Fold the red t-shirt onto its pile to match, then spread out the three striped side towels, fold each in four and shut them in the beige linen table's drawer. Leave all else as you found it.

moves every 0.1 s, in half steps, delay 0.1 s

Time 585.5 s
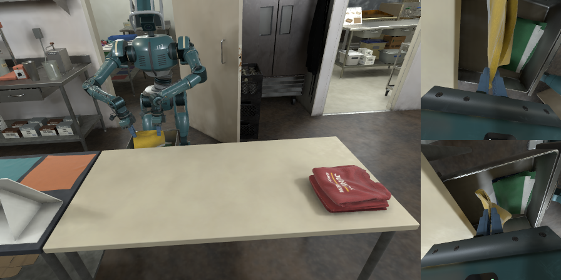C532 R382678545524597501497500600004e314617596 L418676545492600499497501600009e480603589

R500516504 L499520512502502502500
R501520508 L498522514
R501524512 L498520518
R500526514 L498516522
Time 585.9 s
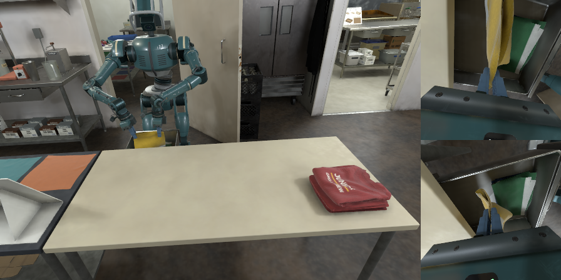C532 R382682547524597501497500600004e314619597 L417680548491600500498500600009e481606590

R500526514 L498510522
R500526516 L497504524
R498524520 L495500524500500498500
R498522520 L495498524
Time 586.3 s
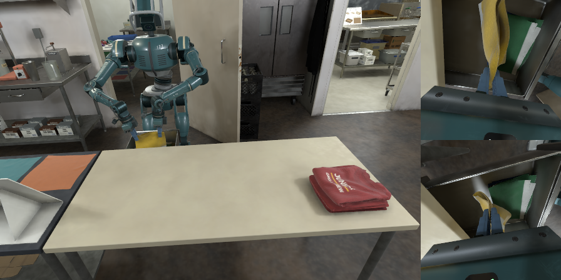C532 R382688550524597501497500600004e313622599 L417682553491600500498500600009e482606591

R500520522 L495498526500500498500
R499520524 L495498526500500498500
R499518524e491502509 L495496524500500496500e500490498
R499518524 L496494522
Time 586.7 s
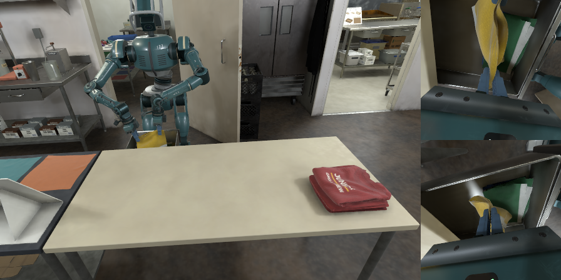C532 R382691555524597501497500600004e312623601 L416681558492600500498500600009e483606591

R498514520 L496494520500500498500
R498510516 L498496514
R499504508 L499496506
hold
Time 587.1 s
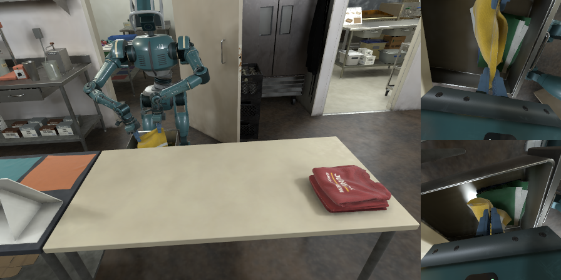C532 R382694559524597500497500600004e310624603 L415680561494600500498500600009e483605591

R498502500
R498502500
hold
hold
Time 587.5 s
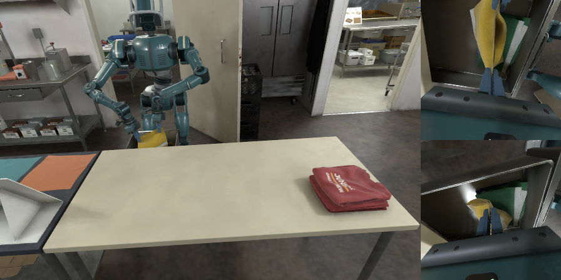C532 R382694559524597501497500600004e310624603 L415680561494600500498500600003e483605591

hold
L500500500500500498490
L500498500
R498488500 L502494498500500500500
R498472500502500498500 L505488494
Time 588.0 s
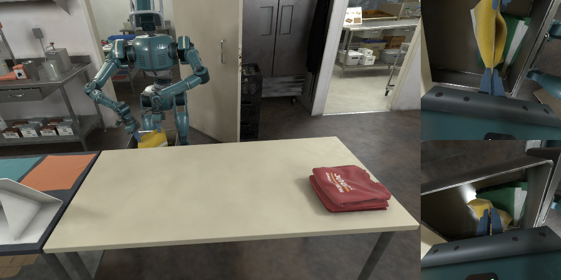C532 R382693559524597501497500600004e310624603 L415680561495600500498500600003e483605591

R498452498500500496500 L505480489
R496438498500500496500 L506472487502500502500
R496430496500500496500 L506466487
R496430496 L506464487500500504500
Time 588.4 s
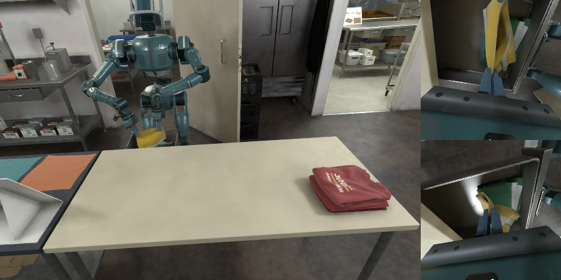C532 R381681558527596501498500600004e306620602 L416674558493600501498499600003e485602591

R499430494 L503460488
R499432494500498500500 L501456492500498504500
R497432490498496502500 L499450494498494504500
R496432485496492504500 L499446494493492505500
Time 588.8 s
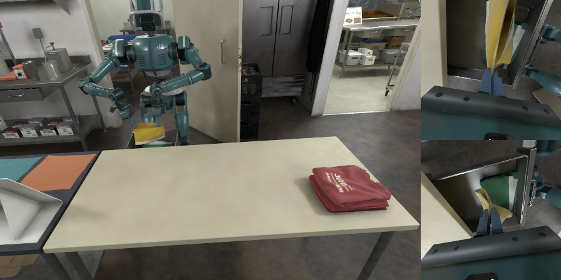C532 R381664556526596500495501600004e305614600 L416663556489599498495501600003e487598591

R496434479493488507500 L496442496491488505500e514468500
R498434478491484509500e509460477 L496440496491484507500
R499436476489482511500e509456477 L494440495489482509500
R497436473487480511500 L492444495489482509500
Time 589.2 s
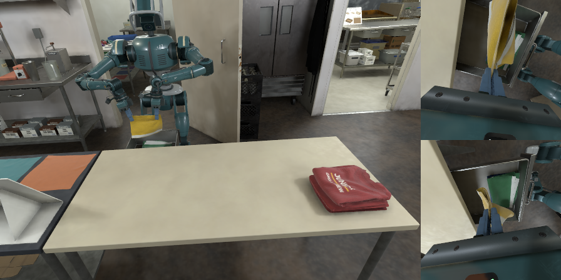C532 R380650551520598495483508598004e306606595 L415650555485598489483508598003e491592591

R497436473487480513500 L491454493487480511500
R497436472484480514500 L489464491484478514500
R497442470484480516500 L487474491484480516500
R495446469482480518500 L483482488484480518500
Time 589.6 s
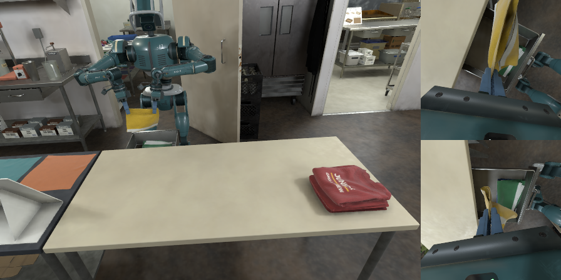C532 R380637545511599487467516593004e310598591 L412643554477594476467516593003e495590593

R493452471482482520500 L479486486482480520500
R493454473482482520500 L477488485482482520500
R495458473481482522500 L475492485482484520500
R493462475481484522500 L474492483481484522500
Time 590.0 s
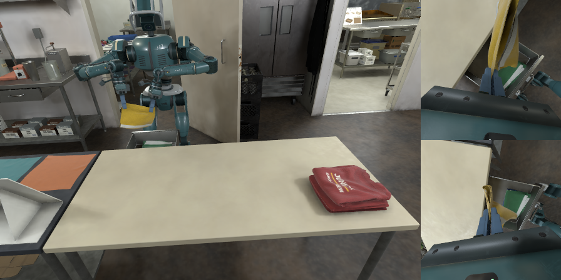C532 R378628539498597474452522585004e314590588 L407641550468586459452522585003e497593594

R495466475481484522500 L474494481483484522500
R494466477483484522500 L474494481483484522500
R496470479483486524500 L474494483481486524500
R496472479483486524500 L474494481481486524500
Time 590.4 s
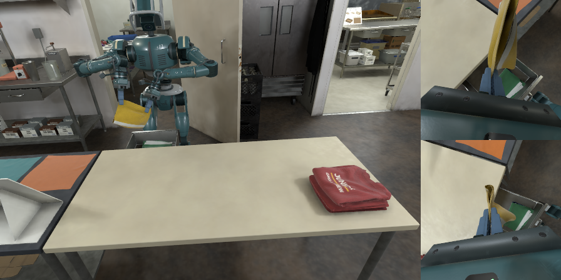C532 R377621534487592463441523577004e317584586 L402639547460575447441523577003e496599595

R496476481483488524500 L476498481483488524500
R498478482483488524500 L474500481483488526500e495534508
R500478484483488526500 L474500479483488526500e493540509
R502480486483490526500 L476500479483490526500
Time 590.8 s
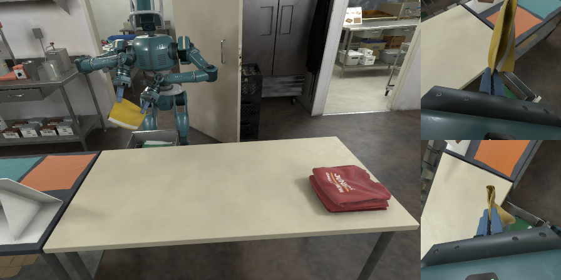C532 R377616530475583450430520568004e321580585 L397639542453559435430520568003e495607597

R503482488483490526500 L476500477483490526500
R505482489483492526500 L476500477483490526500
R505484489483492526500 L476502477481492526500
R507486489483494526500 L477504475481492528500
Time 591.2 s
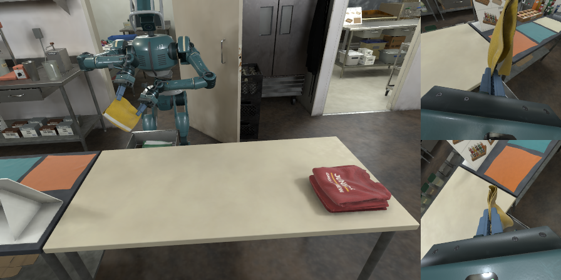C532 R378613528463570438422514562004e326576584 L392639537448541425422514561003e492619601

R509486491483494526500 L477504473483494528500
R509488491483494526500 L477502475483496528500
R509490493481494526500 L477504475481496526500
R511492495481496526500 L479506475481496526500
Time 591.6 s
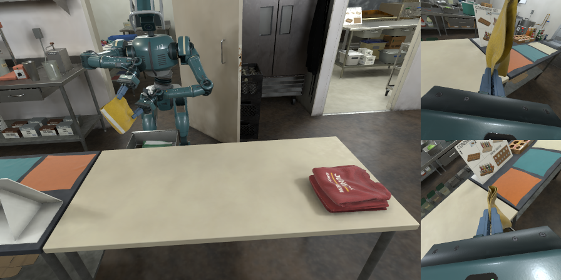C532 R379610526454553428418506557004e332574583 L387640532445520419418506557003e485632607

R508496497485498523500 L482506478485496523500
R506498497490500517500 L488506485490498517500e465538526
R504500498 L493502491493498509500e480518514
R502500500498500502500 Le493506505
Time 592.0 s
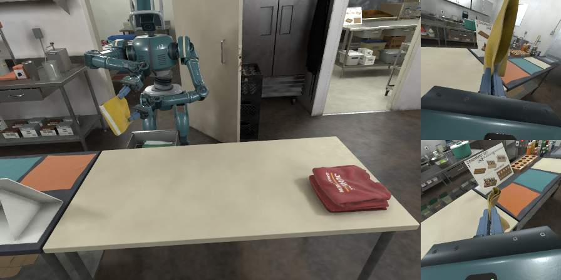C532 R381609525449541424417500556004e336574582 L384641528445505417417500555003e478641613

hold
R500500500 L500500500
hold
hold
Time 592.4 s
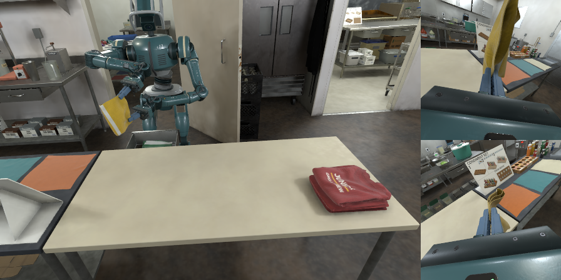C532 R381609525449541424417500556004e336574582 L384641528445505417417500555003e478641613

hold
hold
hold
hold
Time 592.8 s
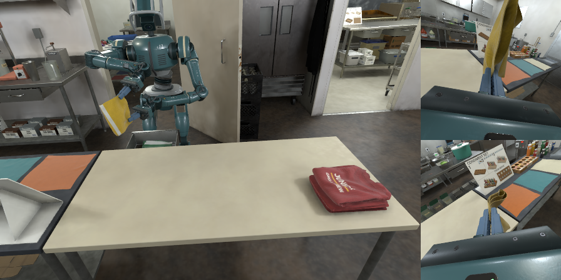C532 R381609525449541424417500556004e336574582 L384641528445505417417500555003e478641613

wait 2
L500500500500500500510
L500500500500500500505
L500500500500500500511
hold
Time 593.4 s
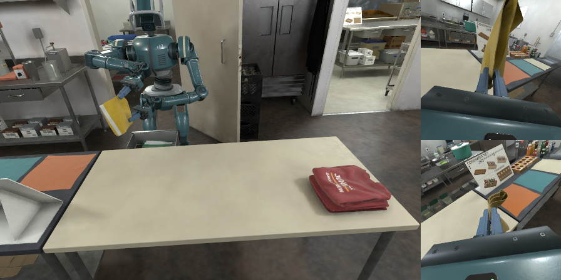C532 R381609525449541424417500556004e336574582 L384641528445505417417500555009e478641613

L502500502
hold
hold
hold
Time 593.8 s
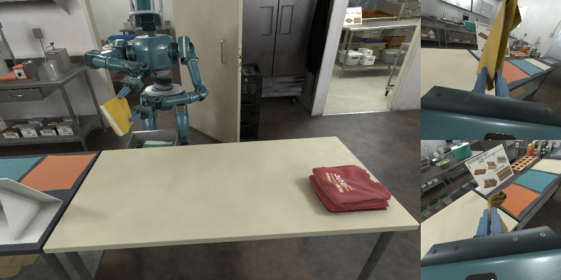C532 R381609525449541424417500556004e336574582 L384641528445505417417500555018e478641613

hold
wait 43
L502500502500500500510
L507502511
L514506522500500500514
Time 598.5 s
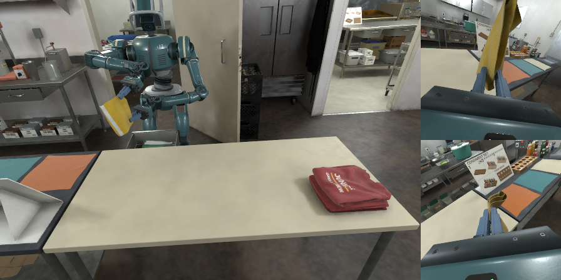C532 R381609525449541424417500556004e336574582 L385642530445505417417500555032e479641614

L519506528
L521504530500500500504
L523506531
L521506530
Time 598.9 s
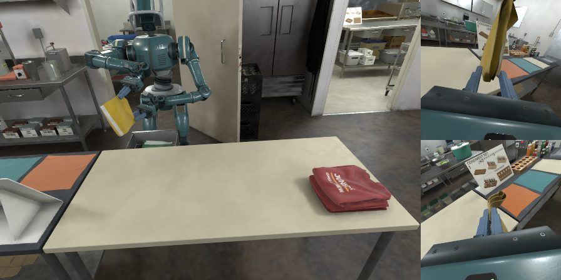C532 R381609525449541424417500556004e336574582 L389643536445506417417500555038e484643619

L515506524
L510504517
L505502509
L502500502500500500503
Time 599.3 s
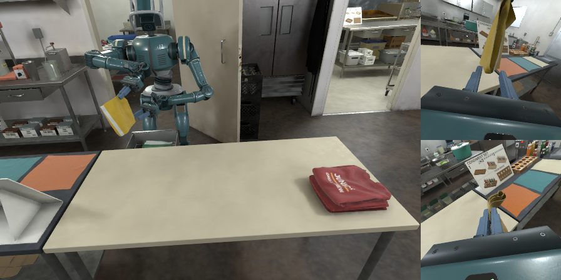C532 R381609525449541424417500556004e336574582 L392644540445506417417500555038e487644622

hold
L500500500
hold
hold
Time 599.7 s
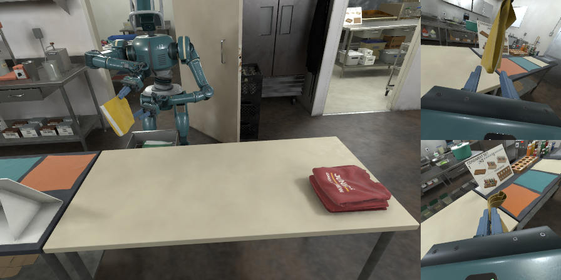C532 R381609525449541424417500556004e336574582 L392644540445506417417500555041e487644622

hold
hold
hold
hold
hold
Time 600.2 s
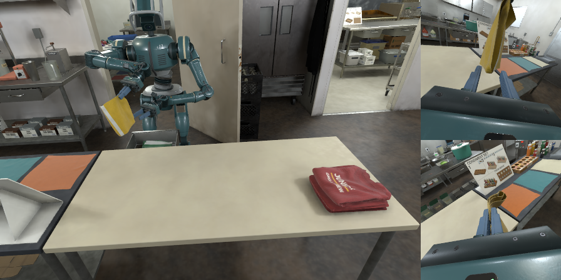C532 R381609525449541424417500556004e336574582 L392644540445506417417500555041e487644622

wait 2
L500500500500500500505
hold
L500498500
hold
L500500500500500500512
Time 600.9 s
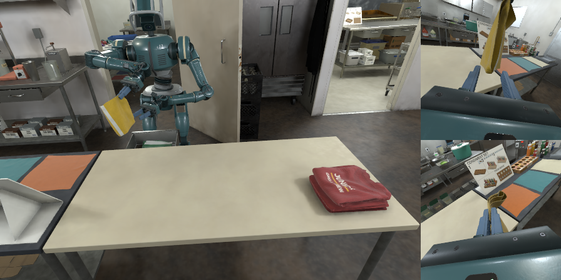C532 R381609525449541424417500556004e336574582 L392643540445506417417500555050e487644622

L500500498
L498498496500500500516
L497494492
L497494488500500500507
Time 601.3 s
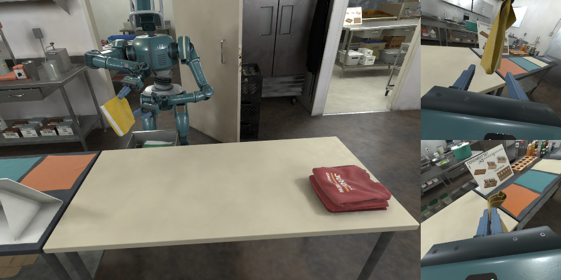C532 R381609525449541424417500556004e336574582 L391643538445506417417500555074e487643621

L492498479
L487500470
L482500466
L480500466
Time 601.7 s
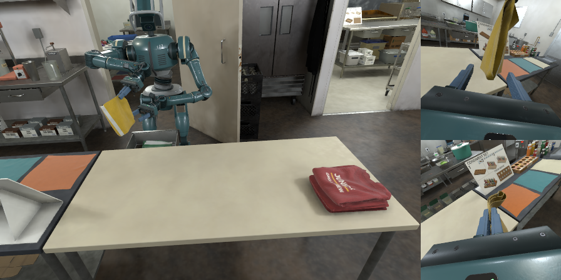C532 R381609525449541424417500556004e336574582 L388643532445505417417500555074e483643618

L478500465e473490473
L478500465
L481502472
L486500480
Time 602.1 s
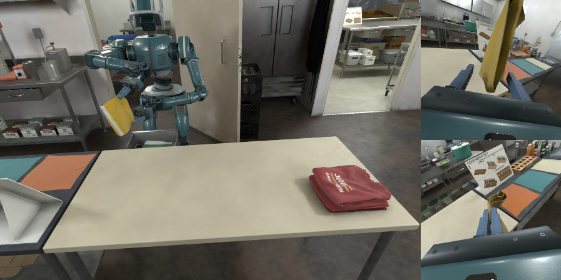C532 R381609525449541424417500556004e336574582 L384643526445505417417500555074e477641613

L491500489
hold
hold
L496500502500500500489
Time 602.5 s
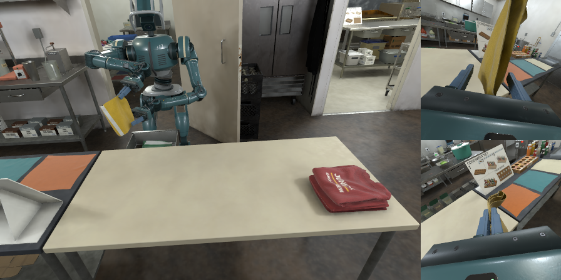C532 R381609525449541424417500556004e336574582 L383643524445506417417500555074e475641612

L493500505500500500476
L491500507
L491500507500500500472
L493500507
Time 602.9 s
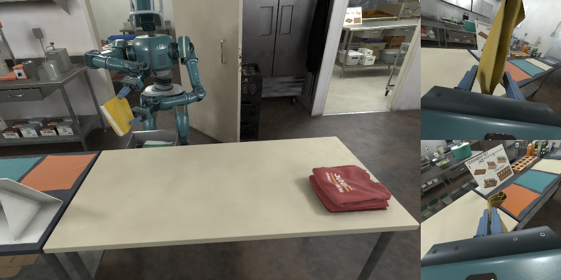C532 R381609525449541424417500556004e336574582 L381643525445505417417500555047e474641612

L493500505500500500478
L493500505
L493500505500500500490
L495500506500500500490
